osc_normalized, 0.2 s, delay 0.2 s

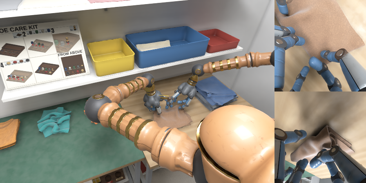R 709 -93 57, -5 35 -94, -100 0 5, 57, tips 0 -62 179, -20 0 142, 0 15 179, -67 0 179. L 708 75 57, -5 -29 -95, -100 0 5, 57, tips 0 15 179, 67 0 179, 0 -62 179, 20 0 142. Base. Camera -34 492 920, 73 -26 -64, -34 -94 1

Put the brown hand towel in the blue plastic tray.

[-0.012, -0.004, 0.073, -0.004, -0.046, 0.000, 0.41, 0.000, 0.000, 0.000, 0.000, 0.000, 0.000, 0.000, 0.000, 0.000, 0.000, 0.000, 0.000, -0.014, -0.002, 0.070, -0.006, -0.044, 0.001, 0.41, 0.000, 0.000, 0.000, 0.000, 0.000, 0.000, 0.000, 0.000, 0.000, 0.000, 0.000, 0.000, 0.000, 0.000, 0.000]
